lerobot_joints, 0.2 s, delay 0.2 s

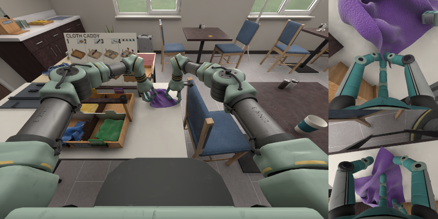R joints 89 3 -105 39 -108 96 44, 654 -71 32, 0 0 -100, -79 61 0, 51, tips 0 -34 147, 29 17 147, -29 17 147. L joints 91 17 -103 57 -97 85 -77, 633 91 42, 0 -21 -98, 1 -98 21, 0, tips 0 9 144, 5 -5 143, -6 -4 143. Torso joints 352. Base. Head 0 48. Camera 107 1 534, 67 0 -75, 0 -100 0
{"right_j1.pos": 89.3, "right_j2.pos": 2.9, "right_j3.pos": -104.6, "right_j4.pos": 38.9, "right_j5.pos": -108.1, "right_j6.pos": 95.9, "right_j7.pos": 44.0, "right_grip.pos": 36, "right_thumb_x.pos": 0.0, "right_thumb_y.pos": -33.6, "right_thumb_z.pos": 146.6, "right_index_x.pos": 29.3, "right_index_y.pos": 17.2, "right_index_z.pos": 146.5, "right_middle_x.pos": -29.0, "right_middle_y.pos": 16.6, "right_middle_z.pos": 147.0, "left_j1.pos": 90.9, "left_j2.pos": 16.6, "left_j3.pos": -103.5, "left_j4.pos": 57.4, "left_j5.pos": -97.3, "left_j6.pos": 85.1, "left_j7.pos": -76.7, "left_grip.pos": 0, "left_thumb_x.pos": 0.0, "left_thumb_y.pos": 9.1, "left_thumb_z.pos": 144.1, "left_index_x.pos": 4.6, "left_index_y.pos": -4.6, "left_index_z.pos": 142.5, "left_middle_x.pos": -6.3, "left_middle_y.pos": -4.0, "left_middle_z.pos": 143.2, "t1.pos": 352.0, "forward.pos": 0.0, "left.pos": 0.0, "turn_left.pos": 0.0, "pan.pos": 0.0, "tilt.pos": 48.0}

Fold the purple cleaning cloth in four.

{"right_j1.pos": 88.0, "right_j2.pos": 2.4, "right_j3.pos": -104.6, "right_j4.pos": 37.7, "right_j5.pos": -108.2, "right_j6.pos": 94.7, "right_j7.pos": 43.9, "right_grip.pos": 36, "right_thumb_x.pos": 0.0, "right_thumb_y.pos": -33.1, "right_thumb_z.pos": 146.6, "right_index_x.pos": 29.3, "right_index_y.pos": 17.4, "right_index_z.pos": 146.5, "right_middle_x.pos": -29.2, "right_middle_y.pos": 16.5, "right_middle_z.pos": 147.0, "left_j1.pos": 90.9, "left_j2.pos": 16.6, "left_j3.pos": -103.5, "left_j4.pos": 57.4, "left_j5.pos": -97.3, "left_j6.pos": 85.1, "left_j7.pos": -76.7, "left_grip.pos": 5, "left_thumb_x.pos": 0.0, "left_thumb_y.pos": -5.9, "left_thumb_z.pos": 134.7, "left_index_x.pos": -12.4, "left_index_y.pos": 7.3, "left_index_z.pos": 129.1, "left_middle_x.pos": 12.6, "left_middle_y.pos": 7.0, "left_middle_z.pos": 129.1, "t1.pos": 352.0, "forward.pos": 0.0, "left.pos": 0.2, "turn_left.pos": 0.0, "pan.pos": -0.1, "tilt.pos": 48.0}
